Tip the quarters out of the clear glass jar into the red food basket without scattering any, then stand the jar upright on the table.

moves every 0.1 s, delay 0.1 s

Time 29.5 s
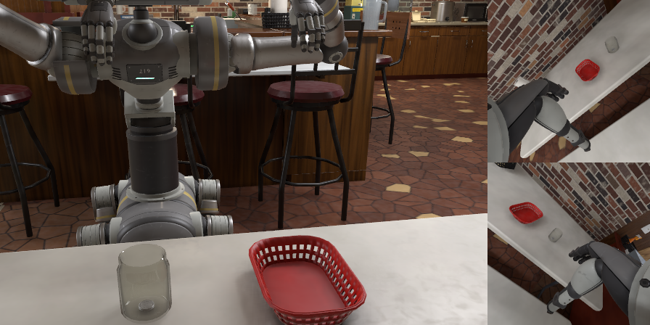C519 R429526496500600500518500402080t513490603i518589604m503590605r489590602l476588586e352494490 L532522520500600500482500598081t513510603i518411604m503411605r489410602l476412586e562529593

hold
R500504499e504509493 L500504499e501505496
R501513497501500500500e510526481 L501513497501500500500e502516489
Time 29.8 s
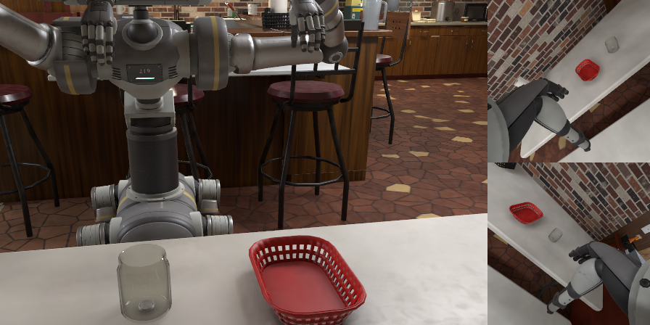C519 R429526496500600500518500402080t513490603i518589604m503590605r489590602l476588586e352494490 L532522520500600500482500598081t513510603i518411604m503411605r489410602l476412586e562529593

R502528491504500501500e512540473 L501522495502500500500e503528483
R503541484507500502500e509547472 L501526496e504535481
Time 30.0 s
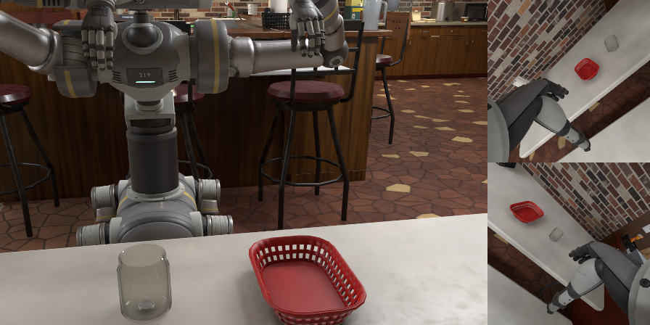C519 R430530495500600502518502402080t513490603i518589604m503590605r489590602l476588586e353499486 L532526520500600501482499598081t513510603i518411604m503411605r489410602l476412586e563532591

R503545484508500501500e505547475 L500524500e503537483
R502541487508500501500e503542480 L499520504499500500500e503534485
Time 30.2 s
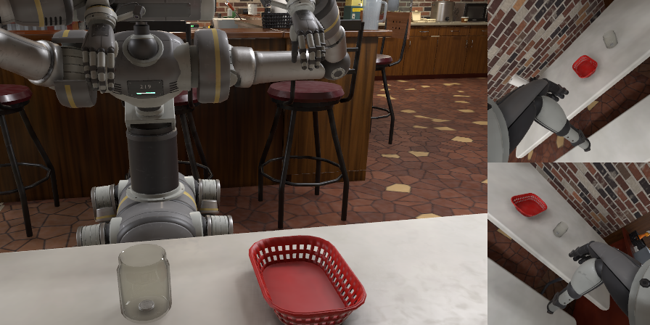C519 R430540491499600508518508402080t513490603i518589604m503590605r489590602l476588586e356509480 L532532519500600502482498598081t513510603i518411604m503411605r489410602l476412586e563540587

R501532490506500501500e503533485 L499514504499500500500e502528487
R501518495503500501500e502518492 L500506503498500500500e502517489
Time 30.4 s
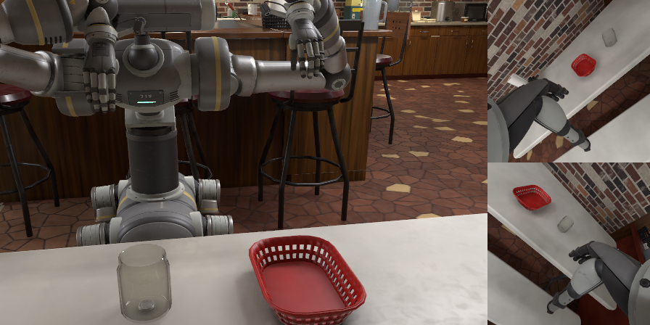C519 R430549489498599514518514403080t513490603i518589604m503590605r489590602l476588586e356519475 L532536520500600502482498598081t513510603i518411604m503411605r489410602l476412586e564547584

L500499503e501508494
hold
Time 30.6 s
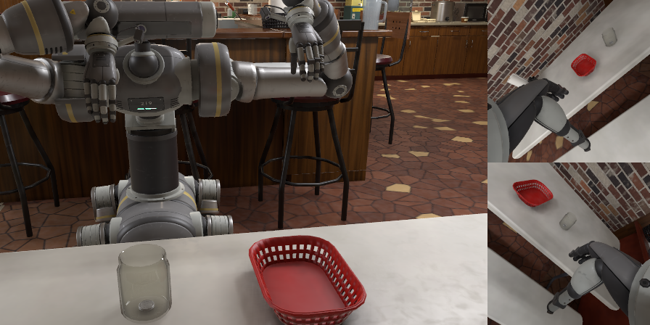C519 R431551488497599515517515403080t513490603i518589604m503590605r489590602l476588586e357523473 L532538520500600501482499598081t513510603i518411604m503411605r489410602l476412586e564552581

R500501500
hold
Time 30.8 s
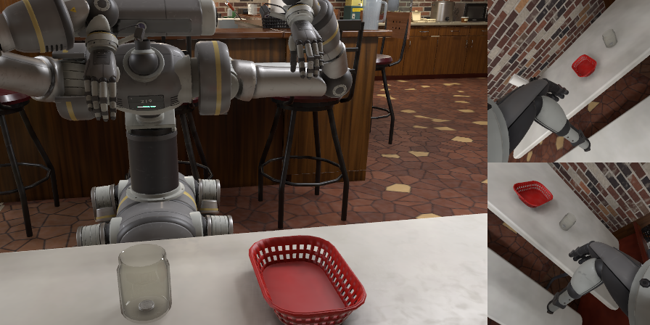C519 R431551489497599515518515403080t513490603i518589604m503590605r489590602l476588586e357523473 L532536521500600500482500598081t513510603i518411604m503411605r489410602l476412586e564552581

L500501500
Rt500499500i500502500
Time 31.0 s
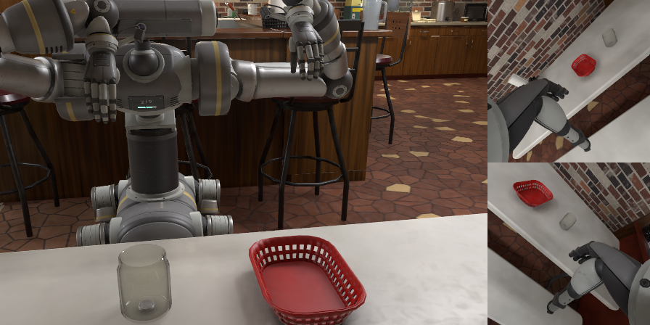C519 R431551488497599515517515403080t513490603i518589604m503590605r489590602l476588586e357523473 L532537520500600500482500598081t513510603i518411604m503411605r489410602l476412586e564552581

Rt500493497i500508496m500505498r500502499
Rt499487493i500512493m500512493r500508496l500504497
